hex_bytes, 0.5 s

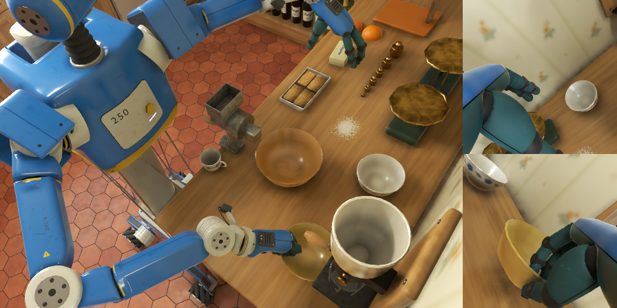R 18 892 281, 27 96 -1, 96 -27 -3, 2, tips 14 28 125, 22 44 116, 5 45 114. L 158 607 660, 0 100 0, -79 0 62, 96, tips 15 12 123, 21 -106 124, 4 -106 125. Camera 989, -11 83 54, 99 14 0

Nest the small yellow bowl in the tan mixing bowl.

D4B89B6447D492941DFFF800800800800800800800800800800800800800800800000800800800800800800800800800
